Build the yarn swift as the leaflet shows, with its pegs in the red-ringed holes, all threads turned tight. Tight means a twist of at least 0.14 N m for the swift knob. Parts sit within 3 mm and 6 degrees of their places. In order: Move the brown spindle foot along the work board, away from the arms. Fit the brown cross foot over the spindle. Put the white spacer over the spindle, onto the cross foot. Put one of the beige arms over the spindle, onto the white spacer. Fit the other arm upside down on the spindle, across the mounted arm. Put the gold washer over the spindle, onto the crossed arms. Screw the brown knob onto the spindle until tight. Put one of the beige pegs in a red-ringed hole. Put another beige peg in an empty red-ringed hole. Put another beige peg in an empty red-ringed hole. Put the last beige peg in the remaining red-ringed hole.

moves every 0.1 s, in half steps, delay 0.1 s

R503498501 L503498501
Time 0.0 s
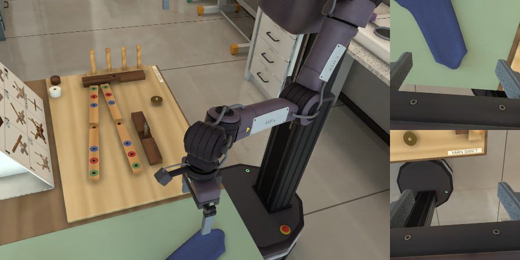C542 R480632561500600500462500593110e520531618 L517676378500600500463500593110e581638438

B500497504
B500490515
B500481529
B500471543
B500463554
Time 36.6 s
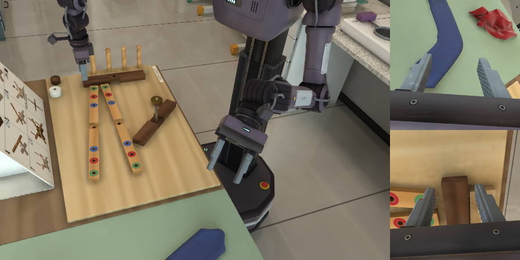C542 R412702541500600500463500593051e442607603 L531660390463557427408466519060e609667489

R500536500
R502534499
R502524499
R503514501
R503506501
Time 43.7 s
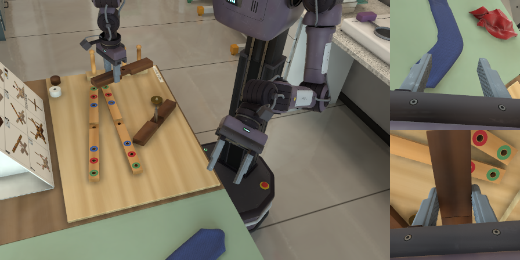C542 R448687517500600500420500561039e439594584 L531660390463557427408466519060e609668489

R585496448500428500500e510474416
R585496448499428498500e514478419
R585500452502428499500e519490416
R584498450500428500500e525492415
R584498450500428500500e531492416
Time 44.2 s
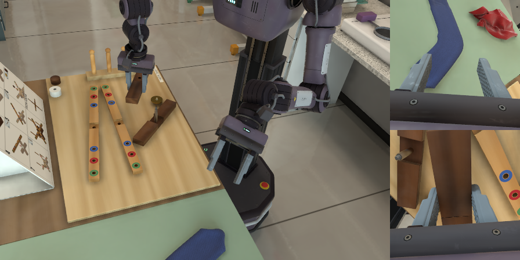C542 R471687502500600500400500495039e444589562 L531660390463557427408466519060e609667489

R584500450500428500500e536494418
R580500451499428498500e541496422
R569508459499428498500e539498435
R552516471500430500500e536500445
R530524483500434500500
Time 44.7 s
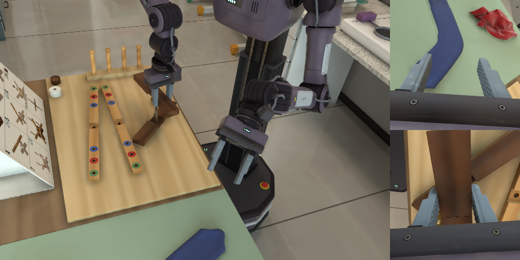C542 R492688489501600500426500432039e454588543 L531660390463557427408465519060e609667489

R510526494500440500500
R501522502498456501500
R500512504498474501500
R500504504500488500500
hold
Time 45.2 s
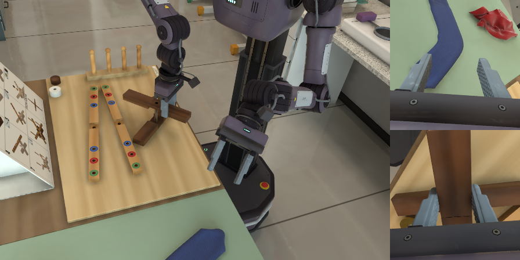C542 R495694487500600500460500408039e456589540 L531660390463557427408466519060e609667489

hold
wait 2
R497498504
R496498505
R497498504
hold
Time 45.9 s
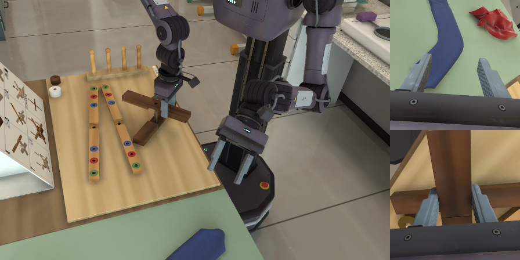C542 R494694488500600500461500408039e455589540 L531660390463557427408465519060e609667489

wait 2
R501502502
R501504502
R501508502
R501508502
R499508503
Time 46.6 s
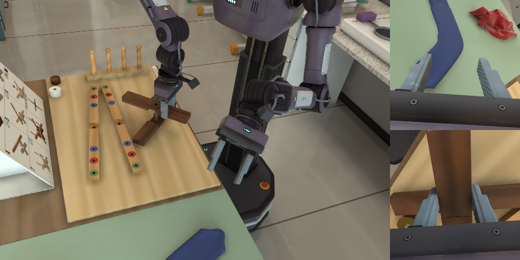C542 R494696487500600500461500408039e456590539 L531660390463557427408465519060e609667489

R499508503498500501500
R501506502
R501504502
R499504503
R499508503
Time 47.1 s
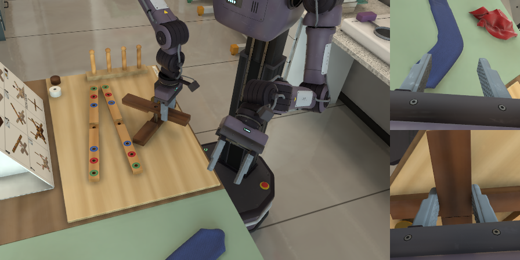C542 R494698487500600500461500408039e456591539 L531660390463557427408465519060e609667489

R499512503
R499496503
hold
hold
hold
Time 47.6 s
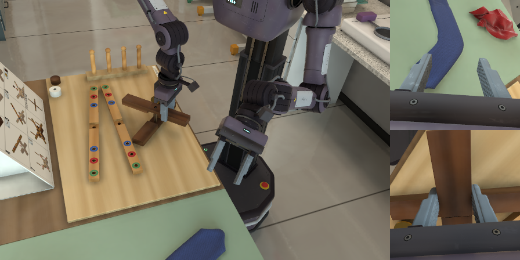C542 R494698487500600499461500408039e456591539 L531660390463557427408466519060e609667489

hold
hold
hold
R501494502
R501492502501500502500
R499494503
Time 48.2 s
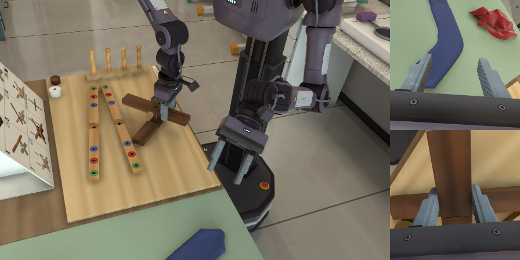C542 R494697487500600500461500408039e456591539 L531660390463557427408465519060e609667489

hold
R499500503
R499504503
R501506502
R501506502
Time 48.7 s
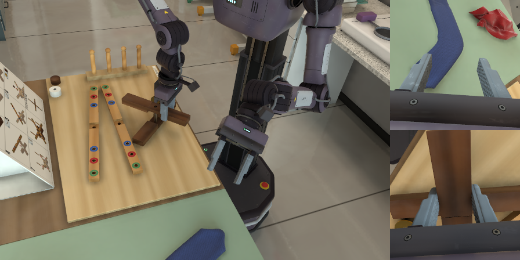C542 R494698487499600500461500408039e456592539 L531660390463557427408465519060e609667489

R499508503
R499508503
R499508503
R499508503
R499510503
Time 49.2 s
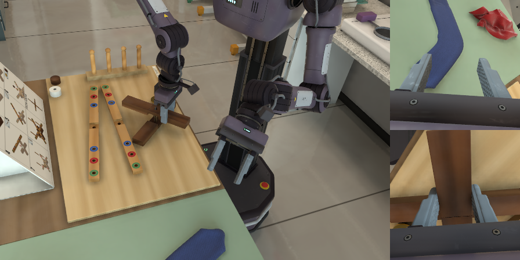C542 R494701487500600500461500408039e456593538 L531660390463557427408465519060e609667489

R499510503
R499510503
R499508503
R499508503
R499508503
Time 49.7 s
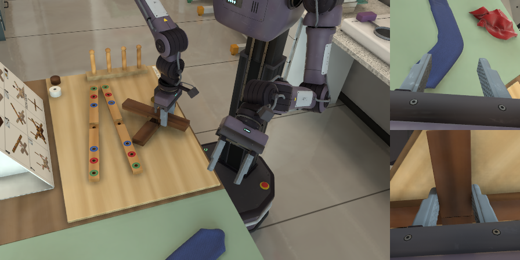C542 R494704487499600500461500408039e457595538 L531660390463557427408465519060e609667489

R499508503
R499506503
R499506503
R502506503
R502510503
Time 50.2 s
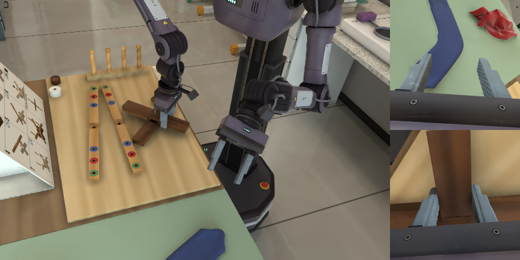C542 R494705487499600500461499408039e457596537 L531660390463557427408465519060e609667489

R499498503500500500500
hold
hold
hold
R501498502500500500500
hold
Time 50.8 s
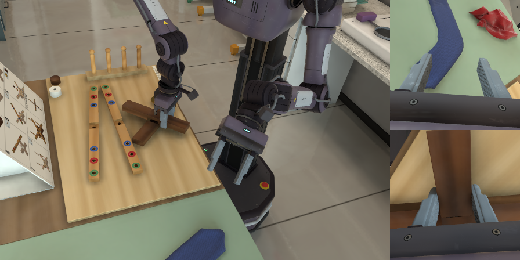C542 R494705487499600500461499408039e457596538 L531660390463557427408465519060e609667489

hold
R502498503501500497500
R500496504
R500498504
R502500503
R499504503
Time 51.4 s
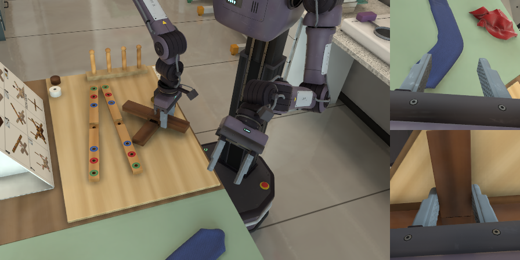C542 R494705487500600500461500408039e457597538 L531660390463557427408465519060e609667489

R499506503
R501506502
R501506502
hold
R500500504
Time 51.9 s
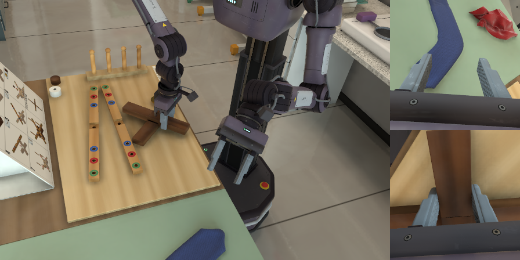C542 R494707487500600500461500408039e457598537 L531660390463557427408465519060e609667489

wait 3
R499498503
R499500503
hold
R499502503
hold
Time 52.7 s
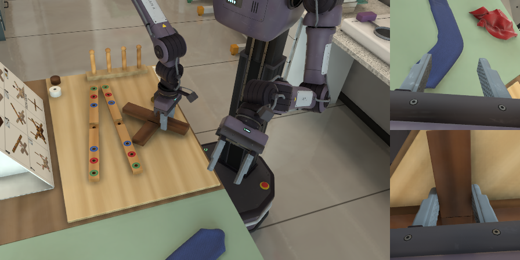C542 R494708488500600500461500408039e457598538 L531660390463557427408465519060e609667489

R499502503
R499504503
R499506503
R499510503
R499498503500500500500
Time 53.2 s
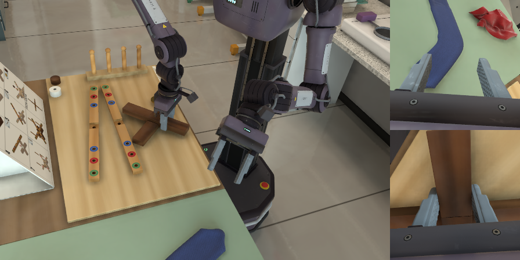C542 R494708488500600500461500408039e457598537 L531660390463557427408465519060e609667489

hold
hold
hold
hold
hold
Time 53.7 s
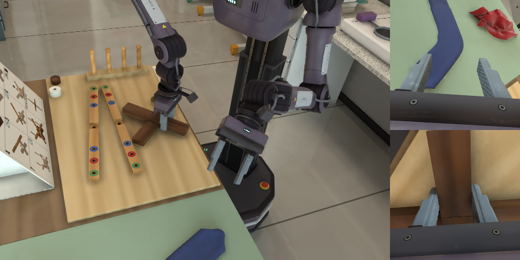C542 R494708487500600500461500408039e457598538 L531660390463557427408465519060e609667489

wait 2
R501496502
hold
R501500502
R499502503
R499502503
R499502503
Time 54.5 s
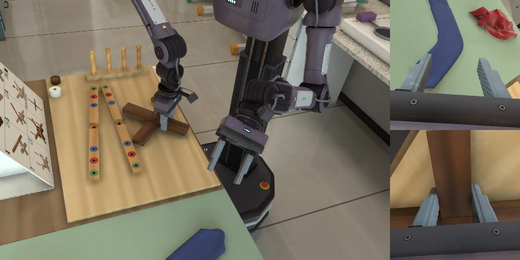C542 R494708487500600500461500408039e457599537 L531660390463557427408465519060e609667489

R499504503
R499506503
R501508502
R501506502
R501504502
